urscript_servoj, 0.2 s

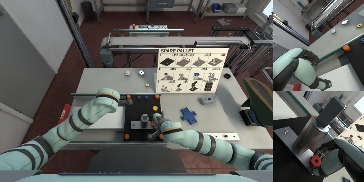R joints 13 37 -61 123 21 -88 94, 295 -94 89, -1 8 -100, 99 13 0, 24, tips 12 20 104, 20 56 105, 6 58 105. L joints 21 23 -44 124 48 -139 122, 370 119 190, 0 0 -100, -94 -35 0, 52, tips 12 -7 104, 17 -72 105, 3 -72 105. Torso joints 378. Base. Head 0 54. Camera 74 -1 718, 57 0 -82, 0 -100 0
servoj([0.2191, 0.6447, -1.0712, 2.1502, 0.3613, -1.5401, 1.6395]) # right
rq_move(178) # right
set_thumb([0.012, 0.020, 0.104]) # right
set_index([0.020, 0.056, 0.105]) # right
set_middle([0.006, 0.058, 0.105]) # right
servoj([0.3615, 0.3947, -0.7672, 2.1654, 0.8363, -2.4244, 2.1229]) # left
rq_move(91) # left
set_thumb([0.012, -0.007, 0.104]) # left
set_index([0.017, -0.072, 0.105]) # left
set_middle([0.003, -0.072, 0.105]) # left
set_torso([0.378])
set_base([0.000, 0.000, 0.0000])
set_head([0.0010, 0.9481])

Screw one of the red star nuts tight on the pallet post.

servoj([0.0466, 0.3562, -0.9121, 2.0834, 0.2799, -1.9362, 1.9287]) # right
rq_move(226) # right
set_thumb([0.014, 0.034, 0.100]) # right
set_index([0.019, 0.049, 0.103]) # right
set_middle([0.005, 0.050, 0.102]) # right
servoj([0.3627, 0.3953, -0.7670, 2.1641, 0.8365, -2.4228, 2.1224]) # left
rq_move(92) # left
set_base([0.000, 0.000, -0.0001])
